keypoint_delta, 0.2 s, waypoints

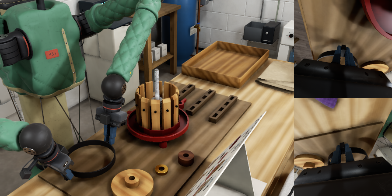R -285 717 786, 20 93 31, -83 0 55, 14. L -165 718 965, -14 97 -21, 84 0 -55, 14. Camera 1629, -2 49 87, 100 3 0

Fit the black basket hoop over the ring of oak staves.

R511447511490499507512499492 L511447510489499507512499492
